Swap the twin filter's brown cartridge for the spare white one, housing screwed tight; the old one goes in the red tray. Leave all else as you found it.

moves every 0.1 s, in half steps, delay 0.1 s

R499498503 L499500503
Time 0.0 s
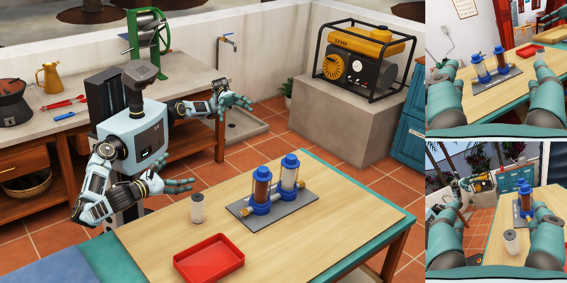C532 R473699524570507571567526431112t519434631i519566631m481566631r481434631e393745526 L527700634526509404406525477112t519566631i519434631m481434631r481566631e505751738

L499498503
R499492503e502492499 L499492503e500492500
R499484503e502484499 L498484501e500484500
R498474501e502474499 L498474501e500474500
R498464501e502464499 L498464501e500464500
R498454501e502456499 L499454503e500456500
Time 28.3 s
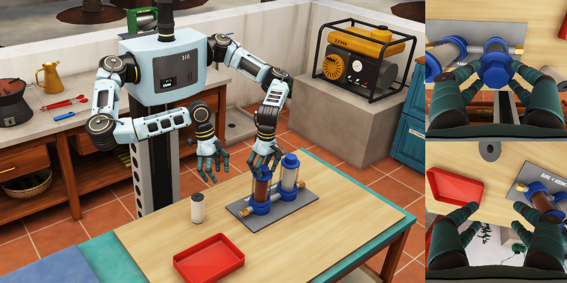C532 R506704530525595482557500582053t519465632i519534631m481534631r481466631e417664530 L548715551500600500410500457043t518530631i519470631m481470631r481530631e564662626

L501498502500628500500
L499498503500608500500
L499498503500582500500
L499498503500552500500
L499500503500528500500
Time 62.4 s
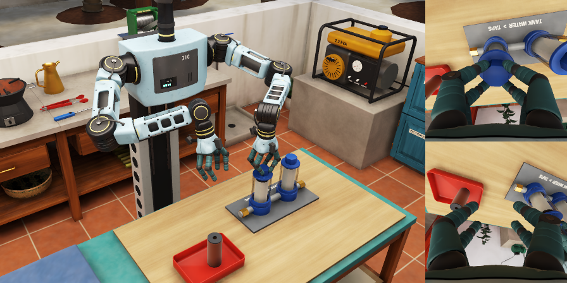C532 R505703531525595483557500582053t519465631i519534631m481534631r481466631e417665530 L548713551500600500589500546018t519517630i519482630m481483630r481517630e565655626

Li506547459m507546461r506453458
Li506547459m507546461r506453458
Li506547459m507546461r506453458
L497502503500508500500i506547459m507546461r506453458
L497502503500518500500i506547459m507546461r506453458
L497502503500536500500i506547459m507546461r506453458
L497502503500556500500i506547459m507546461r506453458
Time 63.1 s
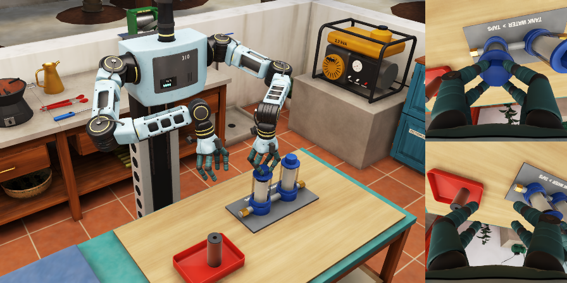C532 R505703531525595483557500582053t519465631i519534631m481534631r481466631e417665530 L548713551500600500591500542018t519517630i519482630m481483630r481517630e565655626

L497502503502584499500i506547459m507546461r506453458
L497502503502612499500i506547459m507546461r506453458
L497502503502632499500i506547459m507546461r506453458
L497502503500642500500i506547459m507546461r506453458
L499502503500646500500i506547459m507546461r506453458
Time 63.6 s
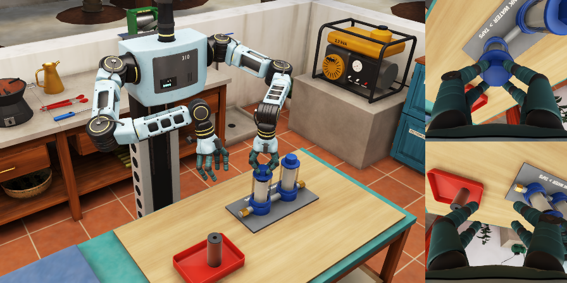C532 R505703531525595483557500582053t519465631i519534631m481534631r481466631e417665530 L548713551501600500598499478018t519517630i519482630m481483630r481517630e566654626

L499502503500648500500i506547459m507546461r506453458
L499502503502648499500i506547459m507546461r506453458
L499500503502648499500i506547459m507546461r506453458
L499500503502648499500i506547459m507546461r506453458
L499500503500646500500i506547458m507546460r506453458
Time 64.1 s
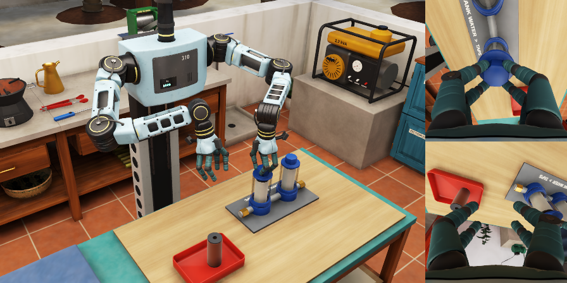C532 R505703531525595483557500582053t519465631i519534631m481534631r481466631e417665530 L548713551500600500525500403018t519517630i519482630m481483630r481517630e566653626

L499500503500646500500i506547458m507546460r506453458
L499500503500646500500i506547458m507546460r506453458
L499500503500646500500i506547458m507546460r506453458
L499500503500646500500i506547458m507546460r506453458
L499500503500646500500i506547458m507546460r506453458
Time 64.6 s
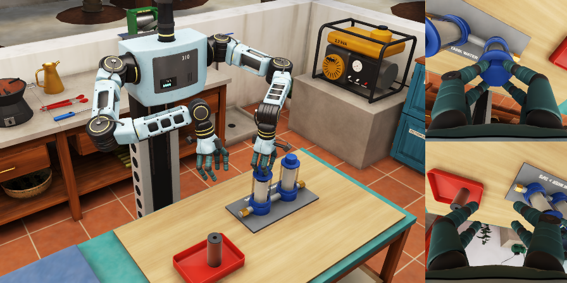C532 R505703531525595483557500582053t519465631i519534631m481534631r481466631e417665530 L548713551500600500432500426018t519517630i519482630m481483630r481517630e566652626

L499500503500646500500i506547458m507546460r506453458
L499500503500644500500i506547458m507546460r506453458
L499500503500644500500i506547458m507546460r506453458
L499500503500646500500i506547458m507546460r506453458
L499500503500646500500i506547458m507546460r506453458
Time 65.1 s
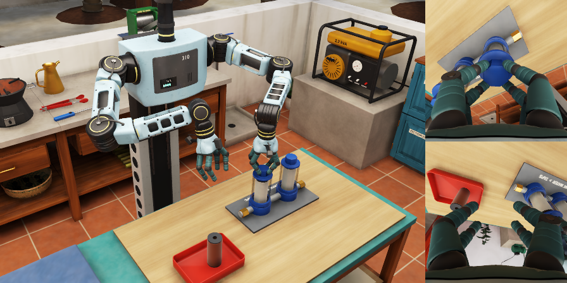C532 R505703531525595483557500582053t519465631i519534631m481534631r481466631e417665530 L548713551500600500401500516018t519517630i519482630m481483630r481517630e566651625

L499500503500646500500i506547458m507546460r506453458
L499500503500646500500i506547458m507546460r506453458
L499500503500646500500i506547458m507546460r506453458
L499500503500642500500i506547458m507546460r506453458
L497500503500624500500i506547458m507546460r506453458
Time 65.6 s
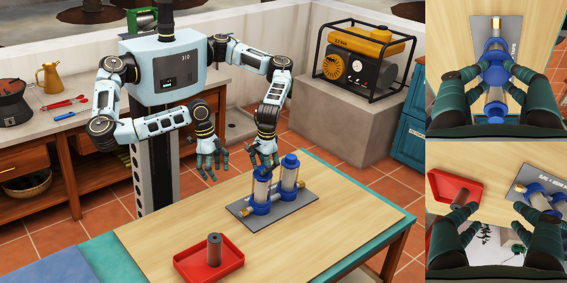C532 R505703531525595483557500582053t519465631i519534631m481534631r481466631e417665530 L548713551500600500451500587018t519517630i519482630m481483630r481517630e566650625

L497498503500600500500i506547458m507546460r506453458
L497498503500566500500i506547458m507546460r506453458
Li506547458m507546460r506453458
Li506547458m507546460r506453458
Li506547458m507546460r506453458
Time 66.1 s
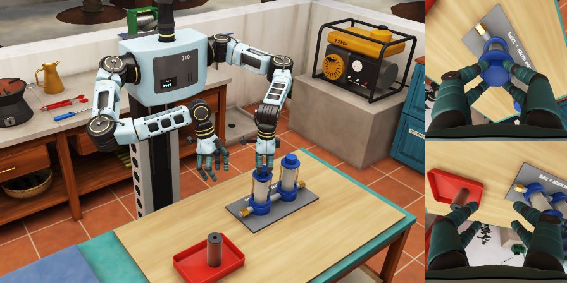C532 R505703531525595483557500582053t519465631i519534631m481534631r481466631e417665530 L548713551500600500504500600018t519517630i519482630m481483630r481517630e566650625

Li506547458m507546460r506453458
Li506547458m507546460r506453458
L497500503t499481492i504533481m505532482r504467481
L497500503500498500500t500498499i501503499m501503499r501497499
Lt500502500i500498500m500498500r500502500
Lt499504500i500496500m500496500r500504500
Lt499510500i500492500m500491500r500509500
Lt499512501i500490500m500489501r500511500
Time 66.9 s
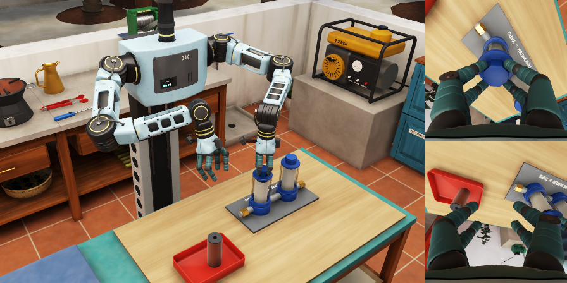C532 R505703531525595483557500582053t519465631i519534631m481534631r481466631e417665530 L548713551500600500505500600028t520521630i519477630m481478630r481522630e566650625

L498500501500494500500t499511501i500490500m500489501r500511500
L499498503500484500500t499504501i500496501m500494501r500505501
L501498502500462500500m500499500
L501500502500436500500r500499500
L501500502500408500500i500501500r500499500
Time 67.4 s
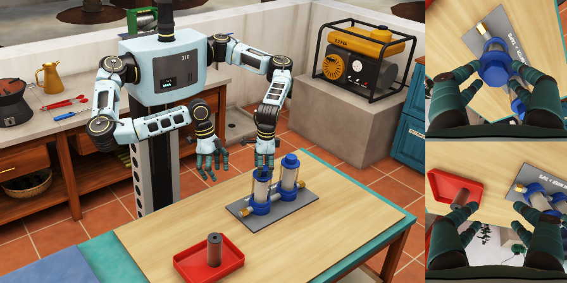C532 R505703531525595483557500582053t519465631i519534631m481534631r481466631e417665530 L548714551500600500488500599044t519530631i519470631m481469631r481530631e566650625

L499500503500384500500m500501500e499496496
L499500503500370500500
L499500503497362499500
L499500503497360499500
L499500503499358498500
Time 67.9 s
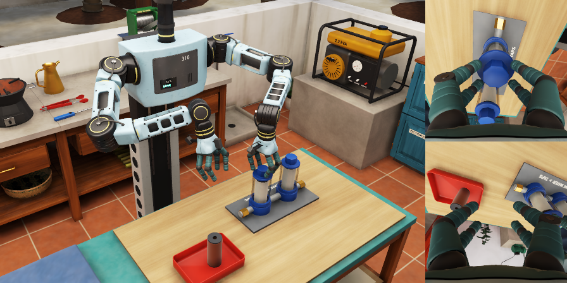C532 R505703531525595483557500582053t519465631i519534631m481534631r481466631e417666530 L548714551500600500418500557043t518530631i519470631m481470631r481530631e566650625

L499500503500358500500
L498500501500358500500
L499502503500358500500
L499502503500358500500
L499500503500358500500
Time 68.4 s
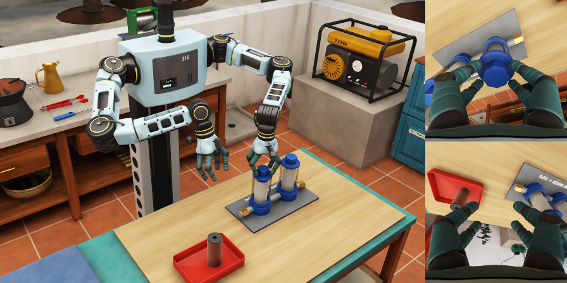C532 R505703531525595483557500582053t519465631i519534631m481534631r481466631e417666530 L548714551500600501404500473043t518530631i519470631m481470631r481530631e566651625

L499500503499358498500
L499500503499358498500
L499500503499358498500
L499500503498358501500
L499500503498358501500
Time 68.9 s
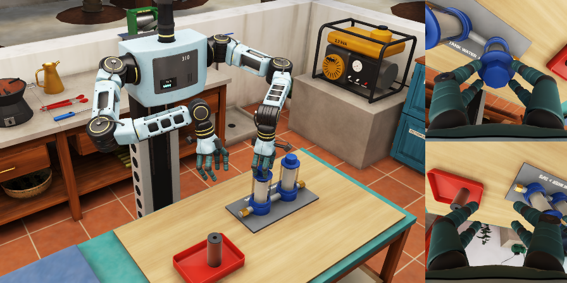C532 R505703531525595483557500582053t519465631i519534631m481534631r481466631e417666530 L548715551500600500468500405043t518530631i519470631m481470631r481530631e566652625

L499500503500362500500
L498500501500370500500
L498500501500390500500
L498500501500416500500
L499500503500444500500
